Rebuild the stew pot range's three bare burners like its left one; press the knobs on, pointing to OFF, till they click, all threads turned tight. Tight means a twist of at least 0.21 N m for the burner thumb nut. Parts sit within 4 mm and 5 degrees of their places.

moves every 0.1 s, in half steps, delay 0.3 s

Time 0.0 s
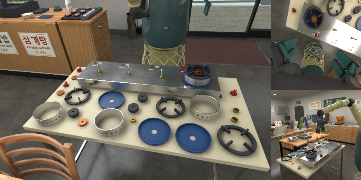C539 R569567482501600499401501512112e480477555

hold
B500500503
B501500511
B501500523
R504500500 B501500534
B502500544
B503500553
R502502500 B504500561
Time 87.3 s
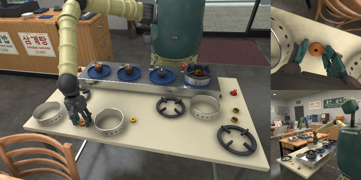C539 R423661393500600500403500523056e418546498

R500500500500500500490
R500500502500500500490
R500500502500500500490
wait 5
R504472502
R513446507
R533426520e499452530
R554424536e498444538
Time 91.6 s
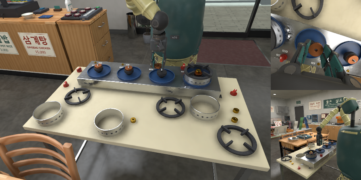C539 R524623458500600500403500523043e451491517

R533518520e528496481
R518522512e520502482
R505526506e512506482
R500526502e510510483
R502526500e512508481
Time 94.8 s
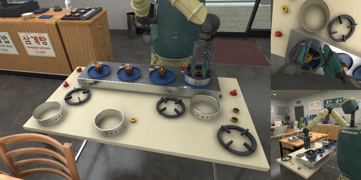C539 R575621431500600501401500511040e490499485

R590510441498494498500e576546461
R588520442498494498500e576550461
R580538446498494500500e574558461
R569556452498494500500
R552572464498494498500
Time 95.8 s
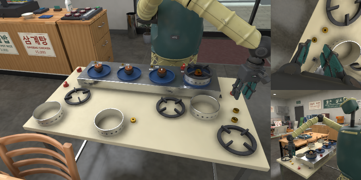C539 R616638402500600501400500499040e528528463

R500512500
hold
hold
hold
hold
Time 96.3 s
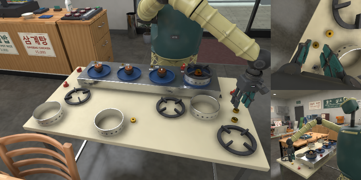C539 R618649401499600500400499497040e531534461

R498518502
R499536506
R501542506500500498500
R500538502e499522490
R498530500
R500522500
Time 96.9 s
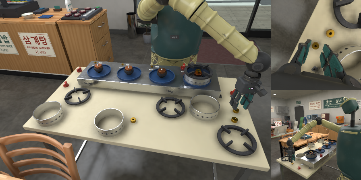C539 R617653402499600500400499497040e532536460

R500512500
hold
hold
R500498500500500500460
hold
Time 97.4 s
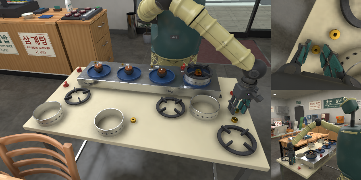C539 R617660402500600500400500497040e532540458

hold
hold
hold
hold
hold
hold
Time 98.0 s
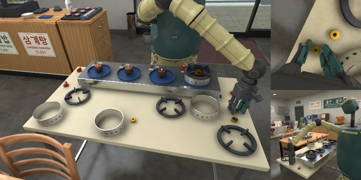C539 R617660402500600500400500497032e532540458

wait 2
R500474502500494500500
R498444502500486500500
R493418505500478500500e471464511
R487406510502470500500e457458515
R476402517502464500500e450452518
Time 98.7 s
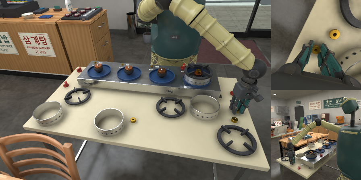C539 R617658402500600500400500496024e532538459

R467404526500458502500e440452519
R454416536500454500500
R440430541502450500500
R429450550504444500500e406472519
R422466557502440502500e399484518
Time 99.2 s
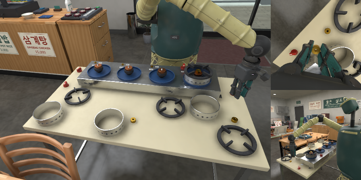C539 R612633406500600499406500466024e520526464

R419480562502438502500e397492518
R417490562502438502500e398498520
R415496562502438500500e398504522
R415500562502438500500e398508524
R415500564502438502500e400512526
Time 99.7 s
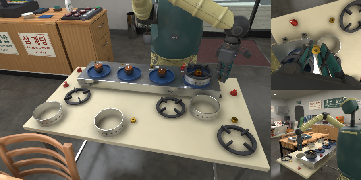C539 R593620421500600499437499422024e494518470

R417500564502438502500e401516530
R417500564504438502500e401520534
R415498562504438500500e402522540
R415500562502436500500e400524544
R417500564502438500500e405526547
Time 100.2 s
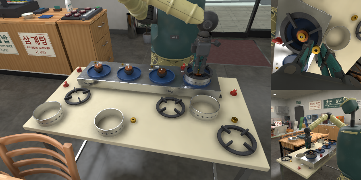C539 R570620438500600499491499400024e465520478

R420502560502442502500e411528549
R426504555502446502500e419530548
R439506545502454502500e436526540
R452508538502464502500e449522532
R469512526502474500500
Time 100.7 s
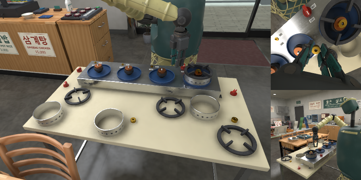C539 R547620455501600499547499412024e438526491

R483512512500484500500
R493508505
hold
hold
hold
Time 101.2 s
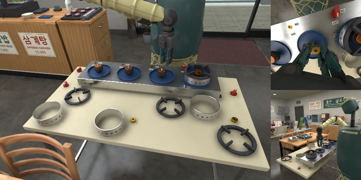C539 R535622464500600500572499431024e426532499

hold
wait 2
R485506492
R470514483
R474520487
R487522493
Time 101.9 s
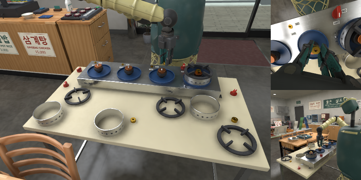C539 R535622464500600500572500431024e426532499

R498522498
R502518500e497514492
R500510500
hold
hold
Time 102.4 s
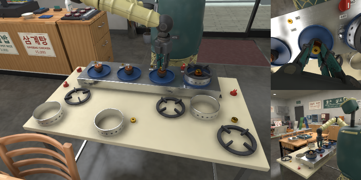C539 R530628462500600500572500431024e422535500

R504502500500544500500
R502502500500588500500e511476505
R502502500500602500500
R502502500500604500500e515470506
R502502500500606502500e517470504
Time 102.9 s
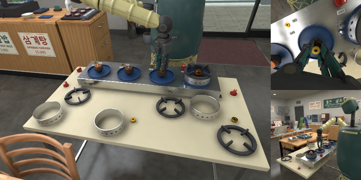C539 R530629462500600500555500416024e423535500

R502502500498604502500
R502502500498604502500e521464506
R502502500500604502500
R502502500500604502500e523462507
R502502500498604502500e525464507
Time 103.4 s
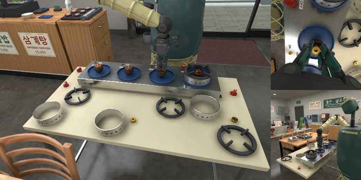C539 R530629462500600500460500408024e427526502

R502502500498604502500
R502502500500604502500e531454508
R500502500500604502500e531458508
R500500500498604502500e537454510
R500500500498604502500
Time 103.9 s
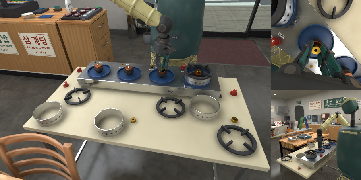C539 R530629462500600500401500483024e433516504

R500500500500604502500e548450513
R500500500500604502500e550452512
R500500500500602502500e556448514
R500500500500602504500e562446515
R500500498500596504500e562450517
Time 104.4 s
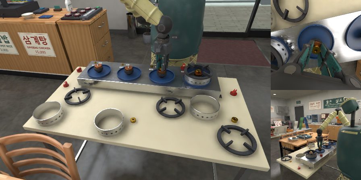C539 R530629462501600500433500574023e443503508

R500500498500560502500
hold
R498500498498502502500
hold
hold
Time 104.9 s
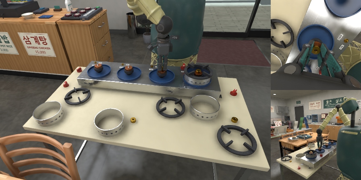C539 R530629462500600501502499600023e457491512

R500500498500500500513
hold
R500500500
hold
R500500500500492500500
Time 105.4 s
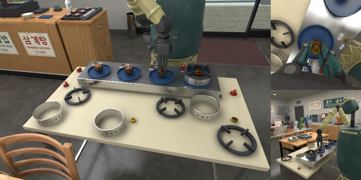C539 R530629461500600501503499600036e458491512

R500500500500454500500e469524490
R502500500500412500500e444546482
R500500500500396500500e437556481
R500500500500394500500
R502500502502392500500e448554482
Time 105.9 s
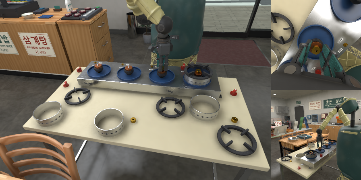C539 R530629462500600500478500598037e455493511

R502500502502392500500
R500502500502394498500e456552485
R502500500502394498500e458552487
R502500500500394498500e466548488
R502500500500394498500e471544489
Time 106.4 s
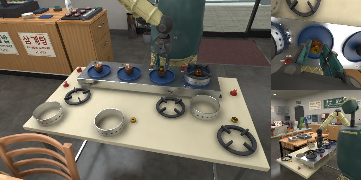C539 R530629462499600500405500531037e440507506

R502500500500396500500e475542489
R502500500500398500500
R502500500502398500500e479538488
R500500502502398500500
R500502500500398498500e479536492
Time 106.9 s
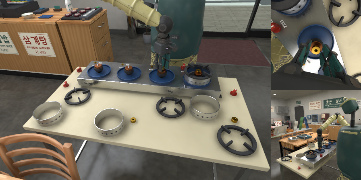C539 R530629462500600499423500436037e430520503

R502500500500398498500e481538492
R502500500500398500500
R500500500502398500500e487532493
R500498502502398500500
R502500502500398498500e487532493
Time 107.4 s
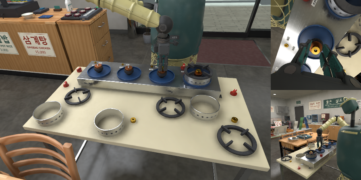C539 R530629462500600500510500401037e425530501

R502500500500398498500
R502502500502398498500e489530493
R500500500500398500500e489532493
R500500500500400500500
R502500500500398498500e491524495
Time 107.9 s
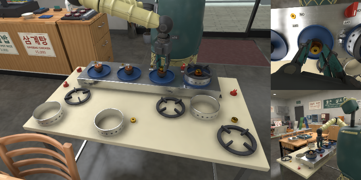C539 R530629462500600500589500453037e422538499

R502500500502398498500e491528495
R500500500502400500500
R500500500500398500500e493524495
R502498502500408498500
R502500502500446500500
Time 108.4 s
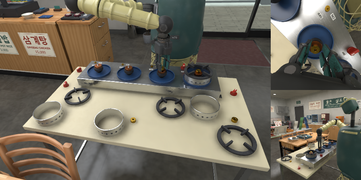C539 R530629462500600501588499547037e419546498

R500500500
R500500500500498500500
R500500500500500500463
hold
hold
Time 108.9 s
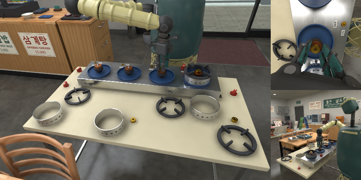C539 R530629462500600500551500586037e418549497

hold
hold
hold
R504500502500544500500e500498500
R504500502500588500500
R504500502500600500500e504480504
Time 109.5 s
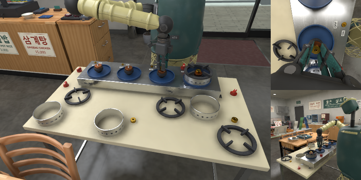C539 R530629461499600500551500586023e418549497

R504500502500602500500
R504500502500604500500e507476505
R504500502498602500500e507478505
R504500502498602502500
R504500502500602502500e510472503
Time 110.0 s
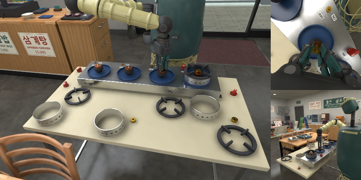C539 R530629461500600500595500531023e419545498

R504500502500604500500
R504500502500604500500e511474505
R504500502500604500500
R504500502500602500500e513472505
R504500500500602502500e514474502
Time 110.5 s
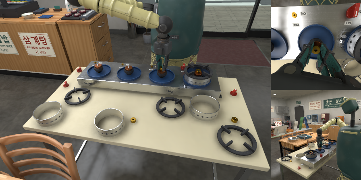C539 R530629461500600500579500439023e422538500

R504500500500602502500
R504500500500602502500e517466506
R502500500498604500500
R502500500498604500500e519464508
R502500500500602502500e521466504
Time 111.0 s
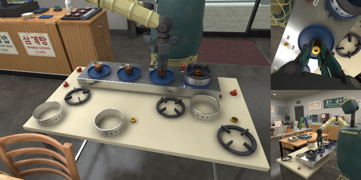C539 R530629462500600500494500400023e425530501

R502500500500602502500e523464505
R502500500498604502500
R502500500498606502500e531456510
R502500500500606502500
R500500500500606502500e535454510
